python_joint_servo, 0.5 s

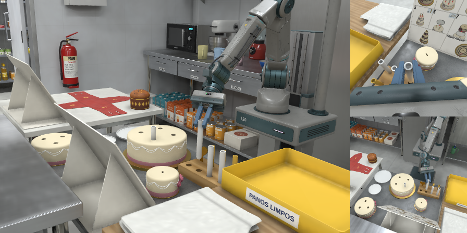R joints -38 31 -34 119 -55 -35 -131, 640 171 203, 68 42 -60, 53 -85 2, 17. Torso joints 512. Base. Camera 1356 993 557, -57 -77 -29, -81 59 2
arm.servo_j([-0.666, 0.539, -0.593, 2.072, -0.968, -0.612, -2.286])
arm.gripper.move(0.017)
torso.move(0.512)
base.move(0.000, 0.000, 0.000)

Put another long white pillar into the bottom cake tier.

arm.servo_j([-0.533, 0.415, -0.633, 2.013, -1.322, -0.600, -2.026])
arm.gripper.move(0.000)
